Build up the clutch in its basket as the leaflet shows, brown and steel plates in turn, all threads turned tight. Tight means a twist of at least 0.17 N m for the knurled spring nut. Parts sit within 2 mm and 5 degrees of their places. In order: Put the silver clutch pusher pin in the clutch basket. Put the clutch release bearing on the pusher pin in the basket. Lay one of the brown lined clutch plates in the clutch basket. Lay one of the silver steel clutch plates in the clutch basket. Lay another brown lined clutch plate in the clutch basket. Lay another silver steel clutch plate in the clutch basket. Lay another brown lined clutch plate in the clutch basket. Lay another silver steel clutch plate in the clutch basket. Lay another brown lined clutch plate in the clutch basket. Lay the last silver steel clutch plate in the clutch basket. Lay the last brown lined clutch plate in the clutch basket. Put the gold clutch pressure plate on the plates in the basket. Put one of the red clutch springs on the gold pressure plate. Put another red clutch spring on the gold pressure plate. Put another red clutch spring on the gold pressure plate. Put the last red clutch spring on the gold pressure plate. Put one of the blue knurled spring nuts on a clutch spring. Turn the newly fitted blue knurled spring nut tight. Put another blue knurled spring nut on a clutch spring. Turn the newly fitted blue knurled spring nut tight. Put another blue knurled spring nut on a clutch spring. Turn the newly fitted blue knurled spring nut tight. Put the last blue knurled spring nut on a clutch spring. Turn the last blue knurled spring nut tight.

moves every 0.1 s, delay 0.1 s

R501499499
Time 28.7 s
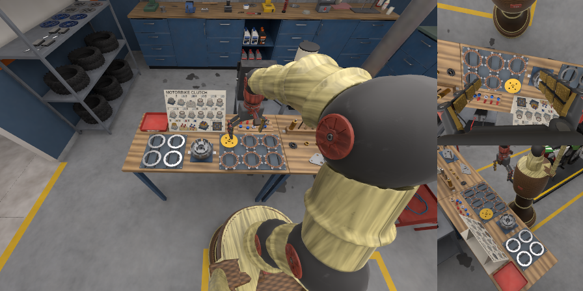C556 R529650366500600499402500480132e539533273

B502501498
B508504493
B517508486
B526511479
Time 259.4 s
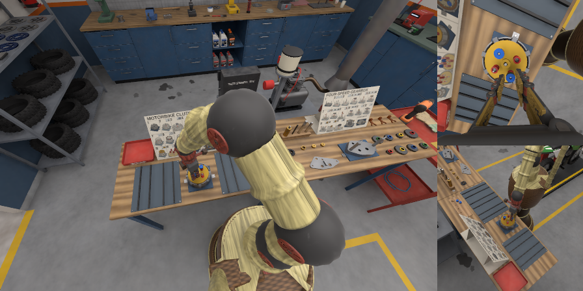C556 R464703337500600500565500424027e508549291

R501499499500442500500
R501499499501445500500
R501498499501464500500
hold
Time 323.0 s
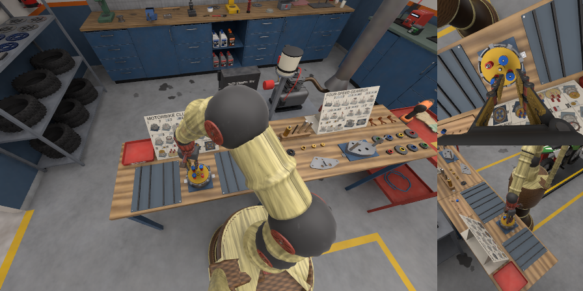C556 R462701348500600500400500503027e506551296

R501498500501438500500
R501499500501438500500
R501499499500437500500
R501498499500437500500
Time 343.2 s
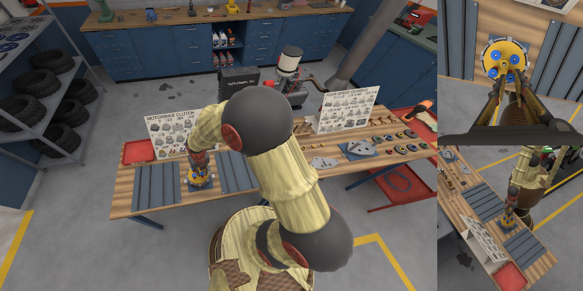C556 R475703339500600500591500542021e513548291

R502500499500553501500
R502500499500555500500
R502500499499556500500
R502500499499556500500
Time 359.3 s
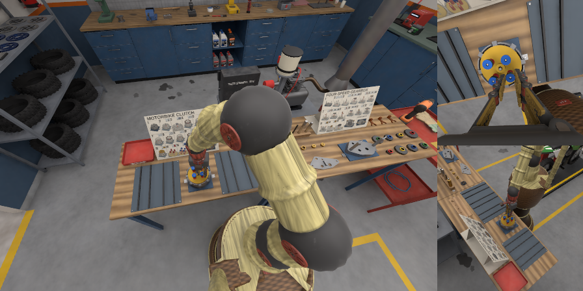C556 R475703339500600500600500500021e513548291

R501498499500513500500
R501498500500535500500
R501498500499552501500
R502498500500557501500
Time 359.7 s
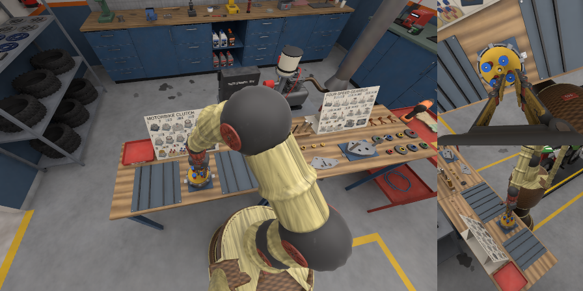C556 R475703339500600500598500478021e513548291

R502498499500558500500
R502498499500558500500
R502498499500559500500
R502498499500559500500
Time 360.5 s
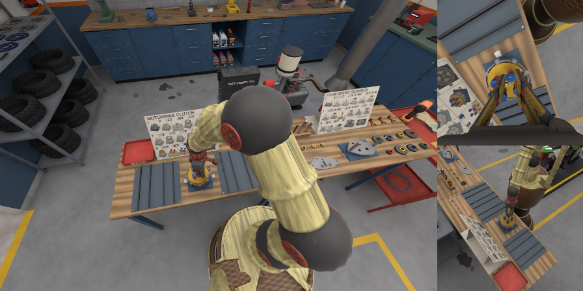C556 R476703339500600500469500405021e513548291

R501498499499559500500
R501498499500558501500
R501498499500558501500
R501498499500558501500
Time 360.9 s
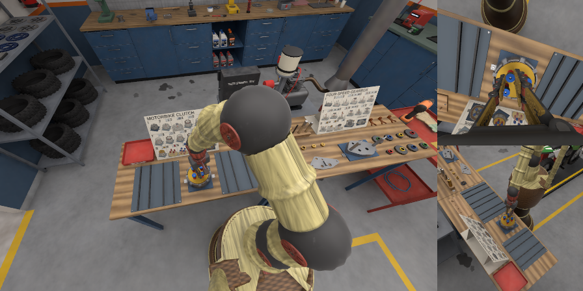C556 R476703339500600500409500459021e513548291

R501498499500559501500
R501498499500559501500
R501498499500558501500
R501498499500558501500
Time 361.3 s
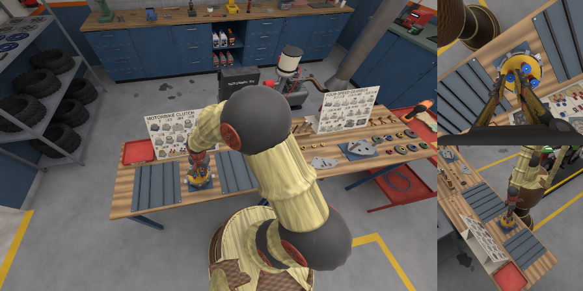C556 R476703339500600500408500540021e513548291

R501498499500558501500
R501498499500559501500
R501498499500559501500
R501498499500558500500
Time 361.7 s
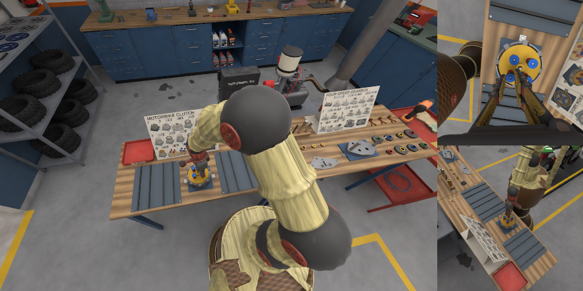C556 R476703339500600500468500595021e513548291

R501498499500558500500
R501498499500558500500
R501498499500546501500
R501498499500524501500
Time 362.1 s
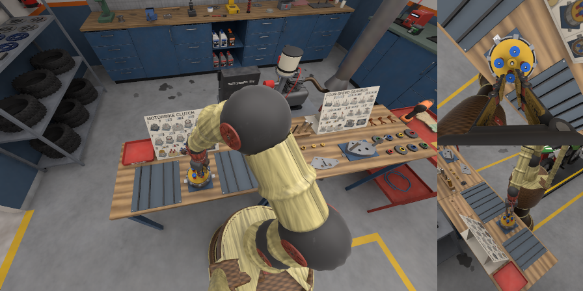C556 R475703339500600500548500588021e513548291

R501498499500507500500
hold
hold
hold
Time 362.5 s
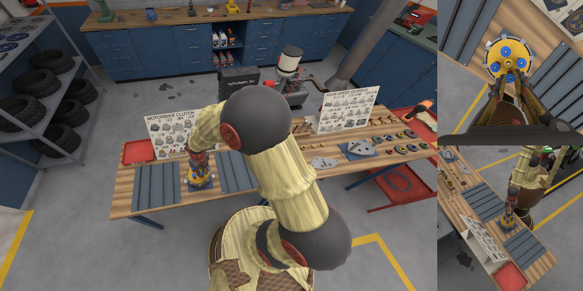C556 R475703339500600500566500575021e513548291

R501498499500500500510
R501498499500500500506
hold
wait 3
R502496500500495500500
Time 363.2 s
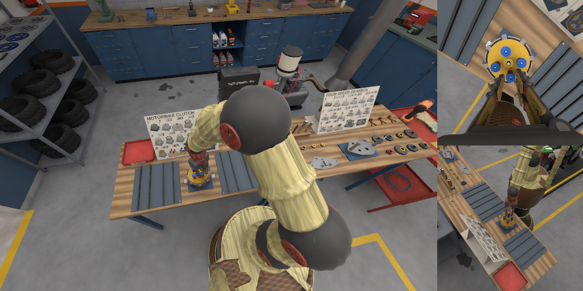C556 R475703339500600500566500575027e513548291

R502492500500485500500
R501491499500471500500
R501494499500455500500
R501498499500445500500
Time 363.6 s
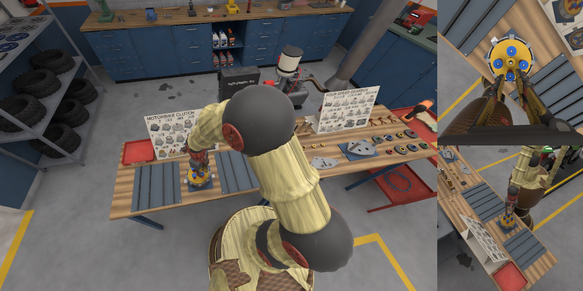C556 R475701339500600500541500591027e514547290

R502499500500442500500
R502499499500441500500
R502498499500441500500
R501498499500441500500
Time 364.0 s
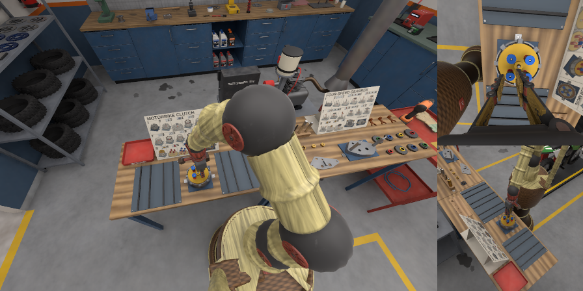C556 R476701339500600500460500592027e514547290

R501498499500441500500
R501498500500441500500
R502498500500441500500
R502498500500441500500
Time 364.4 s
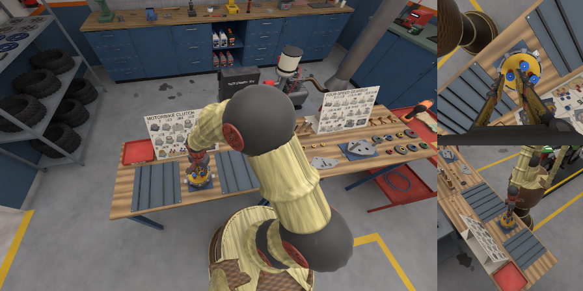C556 R475701339500600500405500531027e514547290

R501499499500441500500
R501499499500441500500
R501498499501441500500
R501498499501441500500
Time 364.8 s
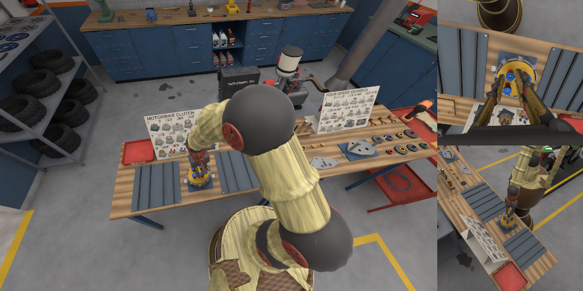C556 R475701339500600500413500450027e514547290

R501498499500441500500
R501499500500441500500
R501499500500441500500
R501499499500441500500
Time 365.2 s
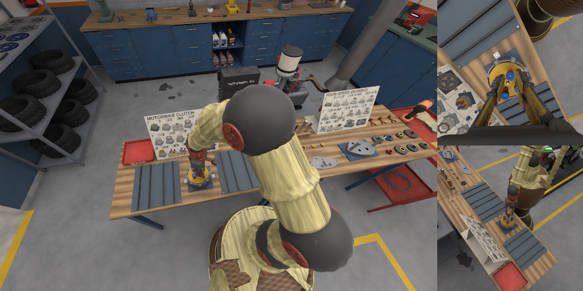C556 R475701339500600500480500402027e514547290

R501498499500441500500
R501498499501441500500
R501498499501441500500
R501498499500441500500
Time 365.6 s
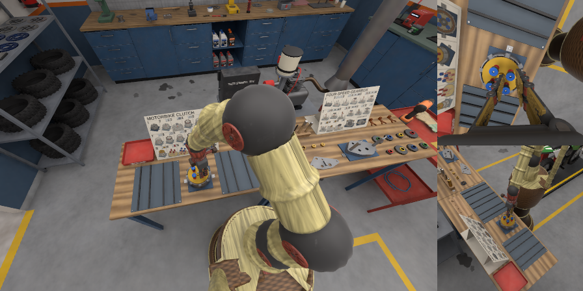C556 R475701339500600500560500420027e514547290

R501498499500441500500
R501499499500441500500
R501499499501440500500
R501500499501448500500
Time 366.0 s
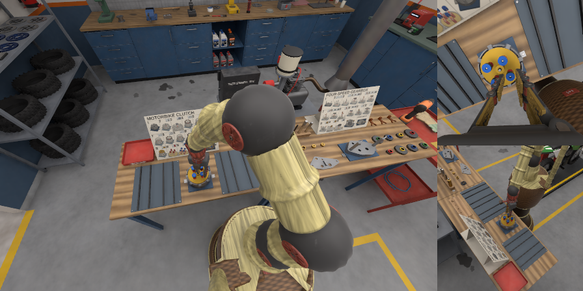C556 R475701339500600500600500491027e514547290

R502504498500461500500
R502505499500477500500
R501503500500490500500
hold
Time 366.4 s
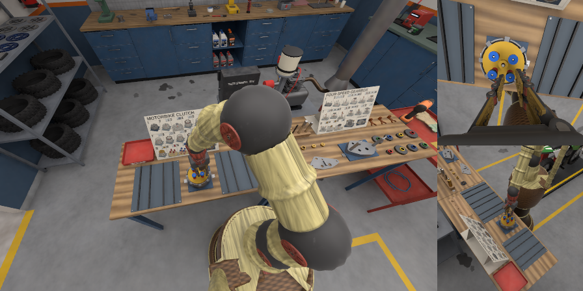C556 R475703339500600500592500540027e513548291

hold
hold
R502498499500500501485
hold
hold
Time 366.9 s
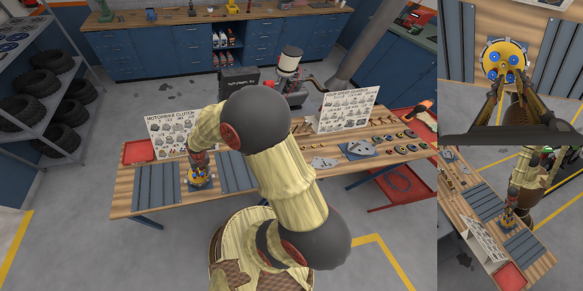C556 R475703339500600500592500540027e513548291

R501499499
hold
hold
hold
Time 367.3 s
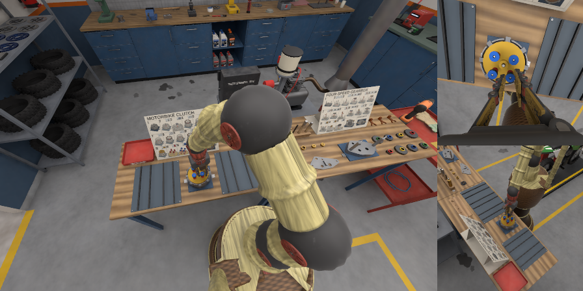C556 R475703339500600500592501540022e513548291

hold
R501499499500513500500
R501499499500535500500
R501499499500551500500
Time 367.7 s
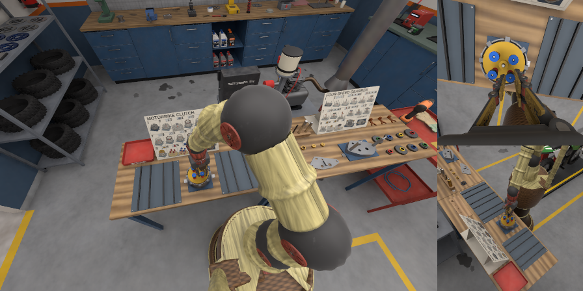C556 R475703339500600500594501534021e513548291

R501499499500557500500
R501499499499558500500
R501499499499559500500
R501499499499559500500
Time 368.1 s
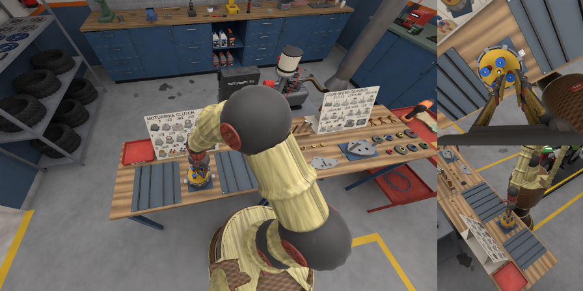C556 R475703339500600500591500459021e513548291

R501499499500558500500
R501499499500558500500
R501499499499559500500
R502499499499559501500
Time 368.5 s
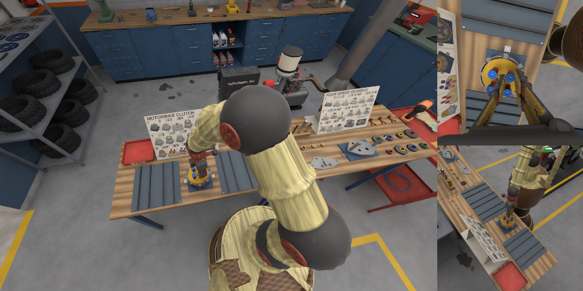C556 R475703339500600500531500405021e513548291

R502499499500558501500
R502499499500558501500
R501499499499559500500
R501499499499559500500
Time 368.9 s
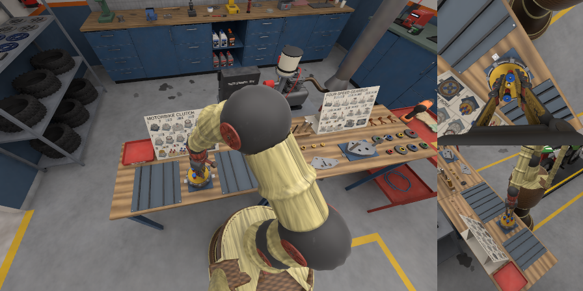C556 R475703339500600500451500413021e513548291

R501499499500558501500
R501499499500558501500
R501499499500558501500
R501499499500559501500
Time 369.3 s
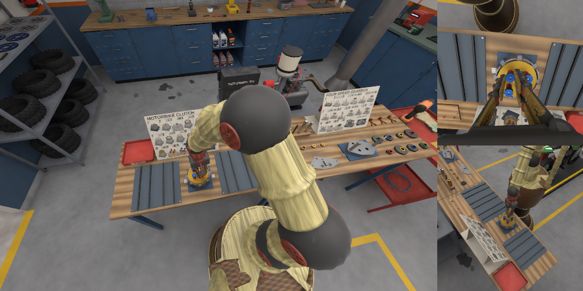C556 R475703339500600500402500478021e513548292

R501499499500559501500
R501499499500558501500
R501499499500558501500
R501499499500558501500
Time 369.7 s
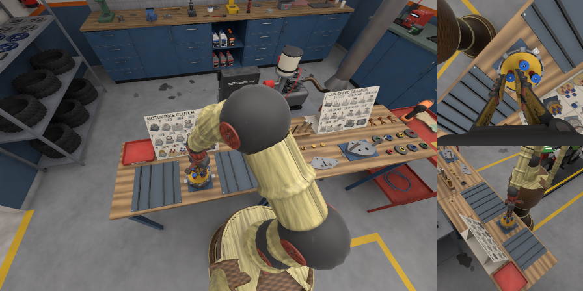C556 R475703339500600500418501558021e513548292

R501499499500559501500
R501499499500559500500
R501499499500558500500
R501499499500558500500
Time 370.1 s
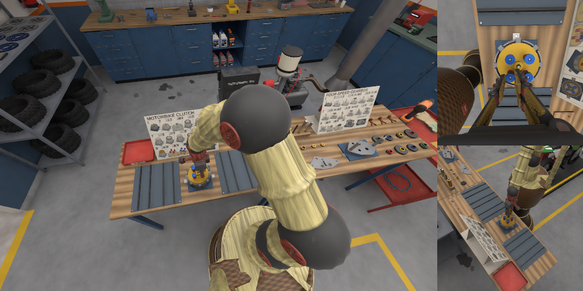C556 R475703339500600500488500599021e513548292

R501499499500558500500
R501499499500546500500
R501498499500524500500
hold
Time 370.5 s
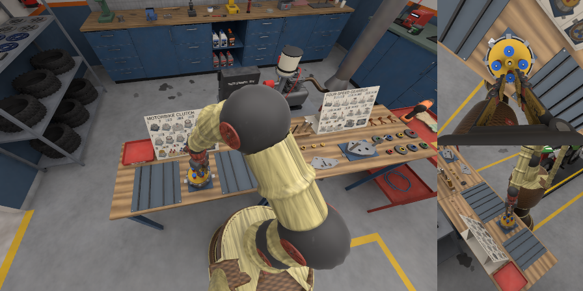C556 R475703339500600500561500579021e513548292

hold
hold
R501498499500500500510
R501498499500500500506
hold
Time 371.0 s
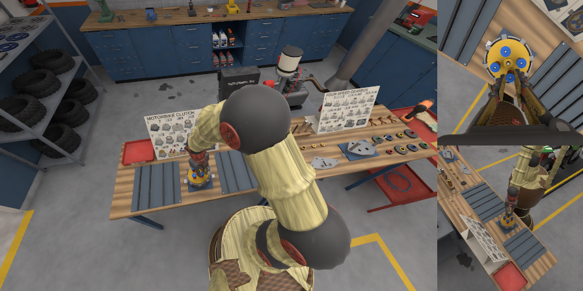C556 R475703339500600500566500575021e513548291

hold
hold
hold
R502497500500495500500
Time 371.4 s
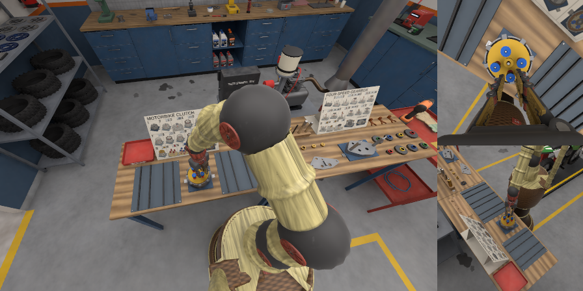C556 R475703339500600500566500576027e513548292

R502492499500486500500
R501491499500470500500
R501493499500453500500
R501497499500442500500
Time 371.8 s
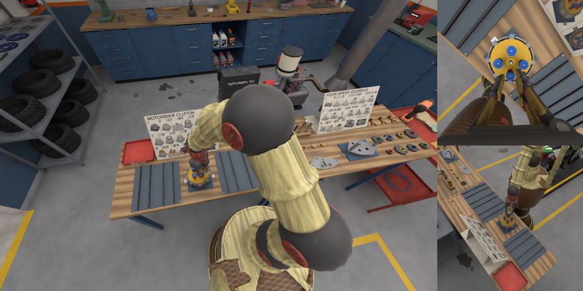C556 R475701339500600500540500591027e513547290

R501498499500438500500
R501499499500438500500
R502499499500438500500
R502499500500437500500
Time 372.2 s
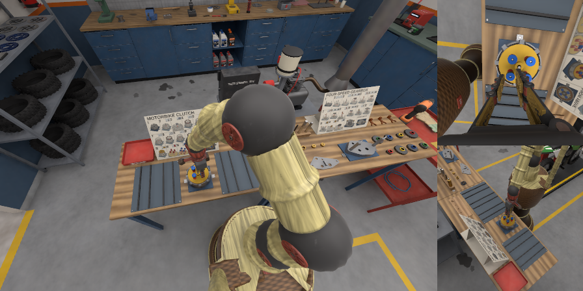C556 R475701339500600500456500590027e514547290

R502498500500437500500
R501498500500438500500
R501498499500438500500
R501498499500437500500
